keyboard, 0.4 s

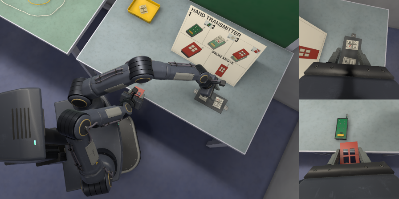R -64 1278 313, 26 78 57, 91 1 -42, 56. L 350 1256 304, 53 82 -23, -41 0 -91, 55. Base. Camera 1348, 0 98 21, 100 0 0

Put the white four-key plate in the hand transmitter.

R> x10 L> d20 f19 s20 e1
